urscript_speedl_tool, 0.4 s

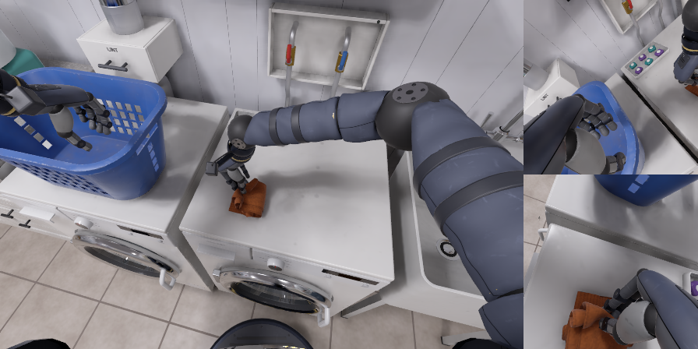R -62 603 390, 31 92 -24, -74 40 55, 0, tips 15 36 125, 21 52 126, 4 51 126, -12 47 122, -28 49 109. L -331 359 355, 0 100 0, -34 0 -94, 32, tips 15 -23 124, 21 -70 125, 4 -70 125, -12 -71 122, -27 -73 109. Base. Head 0 54. Camera 766, 0 81 59, 100 0 0

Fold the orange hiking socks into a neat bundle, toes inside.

speedl(in_tool([0.006, 0.032, 0.029, 0.17, 0.03, 0.07]), a=5) # right
rq_move(255) # right
set_thumb([-0.007, -0.046, 0.024]) # right
set_index([0.003, 0.041, 0.018]) # right
set_middle([-0.002, 0.030, 0.007]) # right
set_ring([-0.003, 0.026, 0.003]) # right
set_little([-0.002, 0.016, 0.003]) # right
speedl(in_tool([0.000, 0.000, 0.000, 0.00, 0.00, 0.00]), a=5) # left
rq_move(170) # left
set_thumb([0.000, 0.000, 0.000]) # left
set_index([0.000, 0.000, 0.000]) # left
set_middle([0.000, 0.000, 0.000]) # left
set_ring([0.000, 0.000, 0.000]) # left
set_little([0.000, 0.000, 0.000]) # left
set_base([0.000, 0.000, 0.000])
set_head([0.00, 0.00])
